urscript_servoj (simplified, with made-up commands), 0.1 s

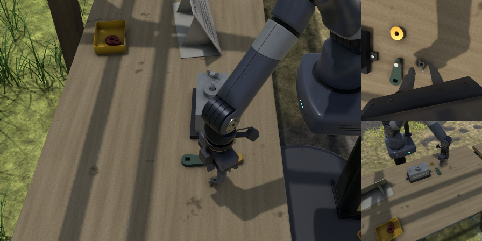R joints -42 52 81 0 47 10, 426 334 43, 0 0 -100, -54 84 0, 36. Torso joints 564. Base. Camera 471 964 958, 5 -66 -75, -100 -6 -1
servoj([-0.7396, 0.9035, 1.4150, -0.0011, 0.8167, 0.1703])
rq_move(171)
set_torso([0.564])
set_base([0.000, 0.000, 0.0000])

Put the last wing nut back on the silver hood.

servoj([-0.7387, 0.9468, 1.4123, -0.0010, 0.7757, 0.1700])
set_base([0.000, 0.000, 0.0001])
